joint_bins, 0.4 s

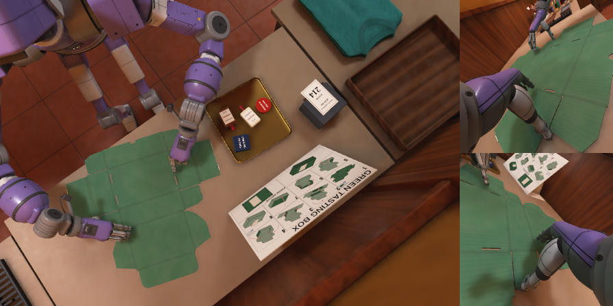R joints 76 40 -46 82 75 -53 -28, 610 -158 22, 8 10 -99, 65 75 13, 96, tips 16 -10 123, 21 106 124, 4 106 125, -13 107 122. L joints 53 53 -36 115 59 -51 -6, 483 155 20, 9 -10 -99, -69 71 -14, 72, tips 15 12 123, 15 -105 124, 6 -43 74, -10 -40 66. Torso joints 334. Base. Camera 711 245 1179, -14 6 -99, 42 91 0

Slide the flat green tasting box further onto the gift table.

152 99 128 70 149 114 76 255 128 128 128 128 128 128 128 128 128 128 128 128 124 122 132 130 104 125 154 191 128 128 128 128 128 128 128 128 128 128 128 128 128 128 128 128
